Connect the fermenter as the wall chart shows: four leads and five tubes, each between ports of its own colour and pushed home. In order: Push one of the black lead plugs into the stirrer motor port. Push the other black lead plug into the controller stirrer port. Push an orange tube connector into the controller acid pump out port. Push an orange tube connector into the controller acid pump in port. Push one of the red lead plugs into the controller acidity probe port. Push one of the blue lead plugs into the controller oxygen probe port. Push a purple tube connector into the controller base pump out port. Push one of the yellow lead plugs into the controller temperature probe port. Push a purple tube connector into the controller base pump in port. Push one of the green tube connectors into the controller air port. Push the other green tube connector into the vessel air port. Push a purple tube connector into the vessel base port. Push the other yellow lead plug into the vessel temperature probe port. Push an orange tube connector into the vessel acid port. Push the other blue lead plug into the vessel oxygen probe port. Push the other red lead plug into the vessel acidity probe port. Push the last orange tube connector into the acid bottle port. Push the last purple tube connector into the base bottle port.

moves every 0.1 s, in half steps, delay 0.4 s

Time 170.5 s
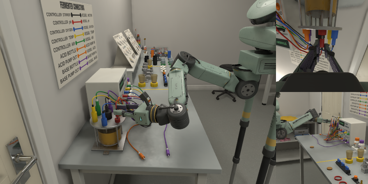C522 R479592417412513546454503411013e555559473

R500522500
R498526500
R498530500
R498526500
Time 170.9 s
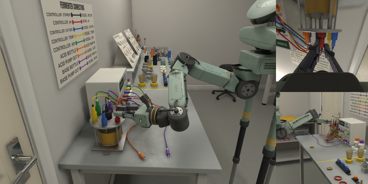C522 R479593417412511546454502411013e554560472

R498530500
R498504500500500498500
R498504500499500496500
hold
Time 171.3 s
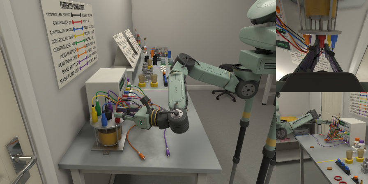C522 R479595417412510546454502411013e554561472

hold
hold
hold
R500502500500500498511
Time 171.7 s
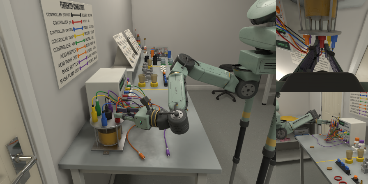C522 R479595417412510546454502411013e554561472

R500502500499500496500
hold
hold
R502500499
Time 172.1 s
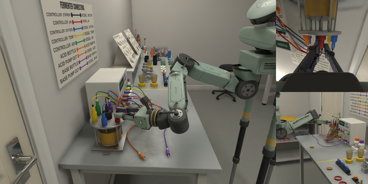C522 R479595417412511546454502411013e554561472

R526494488
R554488472
R575486461488494491500
R580492458475490477500
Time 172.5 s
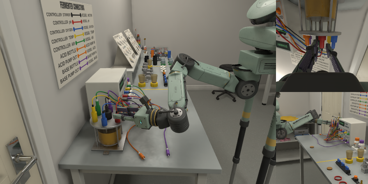C522 R479595417412513546454503411024e554561472

R571496464455492466500e502490527
R555500468441498461500e493510535
R546506472434504457500e489524536
R537512476433510455500
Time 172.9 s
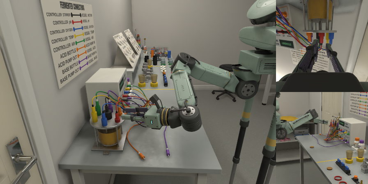C522 R490593411411519543457500410024e554560471

R519520482438516452500
R501530486442520449500e485544521
R485538492447524446500e489532518
R481538495452526443500e490536514
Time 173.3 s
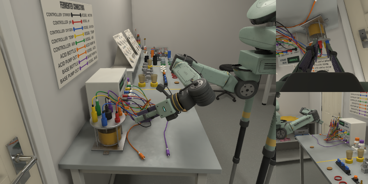C522 R502594404424560524452473417024e553563479

R482542498457526440500e487548501
R488548497465524440500e488556491
R493564496475514449500e490554491
R499574498486504466500e489554493
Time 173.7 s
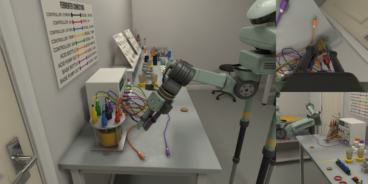C522 R501600402450586508431466436024e551569482

R500576500494500482500e493548504
R502562500
R502536500
hold
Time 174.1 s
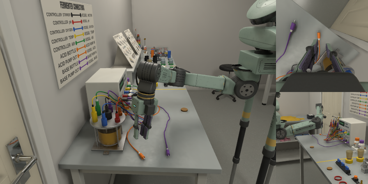C522 R499611401487599491414484452024e548579481

hold
R498500500
hold
R498512500500498502500
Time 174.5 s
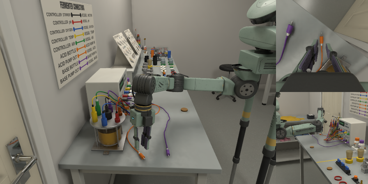C522 R500622401492599490413488452024e547587483

R496522499500496502500
R498530500
R498530500
R500528500500500502500
R500522500
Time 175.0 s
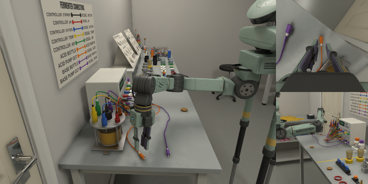C522 R499622401491599490413487452024e547588483

R500516500
R500510500500500500476
hold
hold
